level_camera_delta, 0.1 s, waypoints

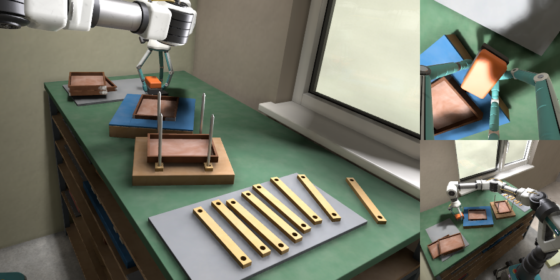R -164 433 1280, -3 99 -10, 88 7 47, 36, tips 0 -42 199, 6 15 194, -4 15 194. Base. Camera 1290, 4 44 90, 100 -8 0

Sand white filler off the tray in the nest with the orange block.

R500498510503504501486t499538491i495479495m505475494 B500500500
